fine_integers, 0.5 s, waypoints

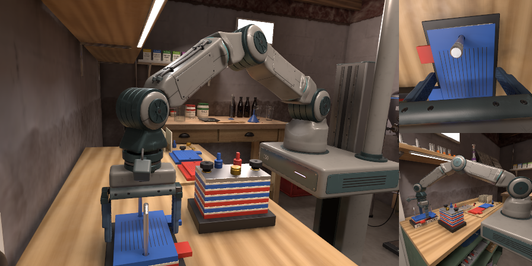R 653 315 920, 0 0 -100, 100 1 0, 110. Base. Camera 680 756 1180, -28 -95 -17, -96 27 4
65266,31465,91989,22027,22322,-22,10962,0,0,0

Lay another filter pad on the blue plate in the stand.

66252,16097,96897,21374,21431,-922,11000,21,0,-1
